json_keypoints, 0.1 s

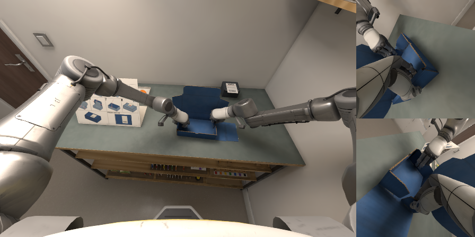R 642 -229 45, 31 -4 -95, 16 99 1, 0, tips 17 43 134, 18 55 136, 7 48 68, -11 47 60. L 630 -9 38, 36 11 -93, 12 98 17, 21, tips 16 -37 133, 25 -75 135, 6 -73 134, -11 -47 60. Base. Head 0 50. Camera 133 -1 701, 63 0 -77, 0 -100 0
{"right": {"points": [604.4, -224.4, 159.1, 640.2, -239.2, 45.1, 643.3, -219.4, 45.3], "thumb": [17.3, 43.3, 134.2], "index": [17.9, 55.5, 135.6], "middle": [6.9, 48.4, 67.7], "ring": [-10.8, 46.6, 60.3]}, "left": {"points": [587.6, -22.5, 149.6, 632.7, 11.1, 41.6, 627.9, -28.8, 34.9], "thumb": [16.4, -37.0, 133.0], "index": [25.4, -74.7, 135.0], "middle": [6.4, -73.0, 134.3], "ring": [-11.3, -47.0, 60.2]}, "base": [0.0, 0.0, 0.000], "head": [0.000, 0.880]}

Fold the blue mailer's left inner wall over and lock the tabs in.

{"right": {"points": [608.7, -225.1, 158.2, 644.0, -239.9, 44.0, 647.1, -220.2, 44.2], "thumb": [18.3, 80.3, 114.2], "index": [25.0, 20.8, 116.4], "middle": [6.9, 47.9, 68.1], "ring": [-10.8, 46.0, 60.4]}, "left": {"points": [588.1, -24.3, 149.4, 632.4, 2.3, 40.4, 629.4, -22.9, 36.0], "thumb": [15.4, -66.4, 120.0], "index": [23.8, -59.9, 131.0], "middle": [6.0, -62.3, 130.3]}}
